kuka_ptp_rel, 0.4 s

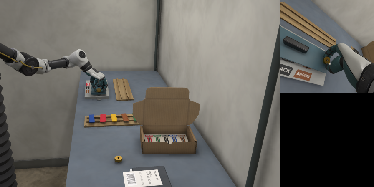R joints 46 -13 39 -41 -66 63, 655 -162 49, 0 0 -100, 72 -70 0, 19, tips 5 33 122, 26 64 124, 6 69 124, -10 41 57, -21 41 52. Torso joints 421. Base. Camera -321 -1392 652, 68 63 -37, 69 -73 3

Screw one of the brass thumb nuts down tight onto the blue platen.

PTP_REL {A1 0.28, A2 -0.06, A3 -0.62, A4 -0.29, A5 -0.09, A6 0.92}
GRIP(3.9)
SET_thumb({thumb_x -5.6, thumb_y -17.1, thumb_z 9.2})
SET_index({index_x 0.9, index_y 8.1, index_z 3.2})
SET_middle({middle_x 0.0, middle_y 5.9, middle_z 2.8})
SET_ring({ring_x -0.1, ring_y 1.7, ring_z -1.4})
SET_little({little_x -0.4, little_y 1.0, little_z -0.9})
